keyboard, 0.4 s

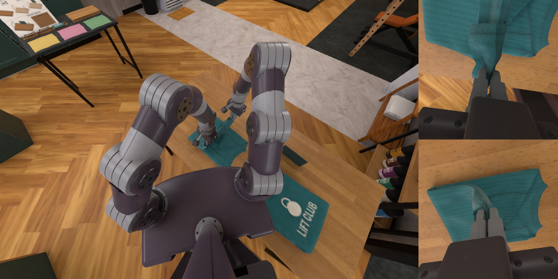R 143 680 494, 0 100 1, 72 1 -69, 7. L -13 680 334, -1 100 -1, 72 0 -69, 8. Base. Camera 862, 0 89 45, 100 0 0

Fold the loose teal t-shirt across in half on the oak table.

R> d19 f38 s13 L> d18 f37 s13 x1
